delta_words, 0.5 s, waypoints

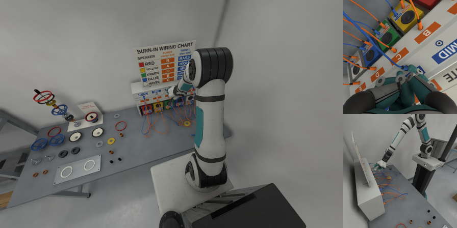R -7 670 714, -30 75 59, -14 -65 75, 49, tips 0 40 56, -13 9 68, 17 23 146, -17 23 147, 11 0 73. Base. Camera 918, 0 80 61, 100 0 0

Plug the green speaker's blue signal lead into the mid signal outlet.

R right 14 up 24 near 35 ccw 2 tipright 1 close 2t500498521i519489456m500500500r500500500l484505447
